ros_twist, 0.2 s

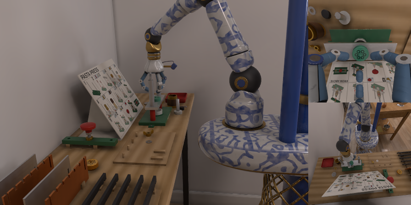R 431 -213 928, 1 0 -100, 53 85 0, 52, tips 0 -34 135, 30 17 135, -29 17 135. Base. Camera 207 1108 1273, 17 -94 -29, -99 -16 -5

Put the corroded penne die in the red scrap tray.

twist: {linear: {x: 0.004, y: 0.003, z: -0.026}, angular: {x: 0.00, y: 0.00, z: 0.00}}
gripper: {position: 0.052}
thumb: {thumb_x: 0.000, thumb_y: 0.000, thumb_z: 0.000}
index: {index_x: 0.000, index_y: 0.000, index_z: 0.000}
middle: {middle_x: 0.000, middle_y: 0.000, middle_z: 0.000}
cmd_vel: {linear: {x: 0.000, y: 0.000}, angular: {z: 0.00}}
